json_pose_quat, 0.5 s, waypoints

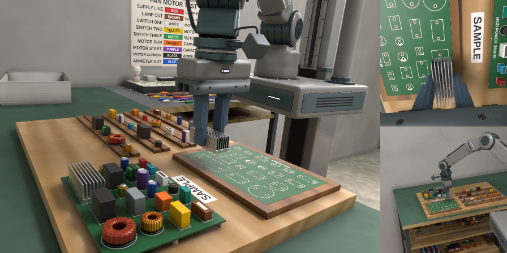R 546 395 77, 0 -1 -100, 99 14 0, 25. Camera 784 785 216, -45 -86 -26, -89 45 6
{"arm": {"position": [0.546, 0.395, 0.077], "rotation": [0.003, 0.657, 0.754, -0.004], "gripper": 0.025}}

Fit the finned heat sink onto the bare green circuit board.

{"arm": {"position": [0.542, 0.397, 0.058], "gripper": 0.000}}
